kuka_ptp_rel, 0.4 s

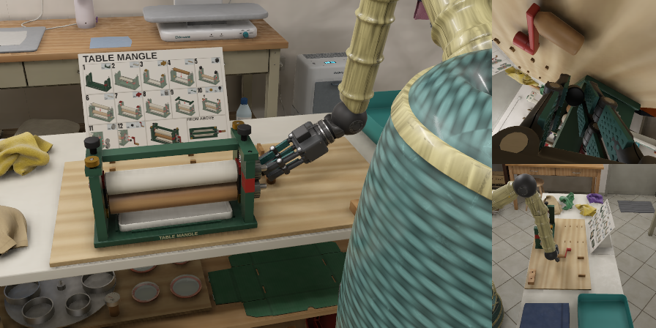R joints 137 39 -31 115 82 -56 -2, 595 -506 83, 62 58 -53, -75 63 -20, 23. Torso joints 657. Base. Camera 65 462 706, 46 -74 -49, -84 -54 2

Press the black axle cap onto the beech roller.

PTP_REL {A1 0.35, A2 9.67, A3 0.08, A4 4.59, A5 -2.91, A6 -9.78, A7 0.30}
GRIP(14.3)
